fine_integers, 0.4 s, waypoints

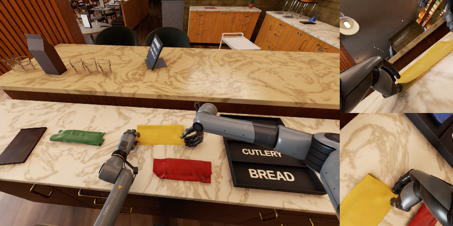R 546 -33 29, -7 74 -67, 5 -67 -74, 17, tips 17 30 123, 25 63 124, 6 63 125, -14 64 121. L 517 226 25, 66 -5 -75, -75 7 -66, 15, tips 17 -32 124, 25 -63 125, 6 -63 124, -14 -63 121. Base. Head 6 46. Camera 129 8 644, 69 7 -72, 10 -100 0
54565,-3277,2928,-23029,-891,523,1654,1685,3001,12344,2497,6302,12439,560,6309,12473,-1406,6355,12095,51717,22646,2513,-17271,18856,-7042,1498,1740,-3170,12360,2500,-6340,12453,560,-6296,12443,-1402,-6311,12070,0,0,0,982,7992

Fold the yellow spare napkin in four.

54202,-5109,2820,-23017,-890,557,1881,1657,2966,12372,2515,6286,12409,560,6835,12566,-1380,6365,12092,50826,23693,2555,-17276,18866,-7019,1969,1632,-2727,12360,2469,-6405,12531,560,-6276,12435,-1437,-6316,12068,-3,1,0,982,7992
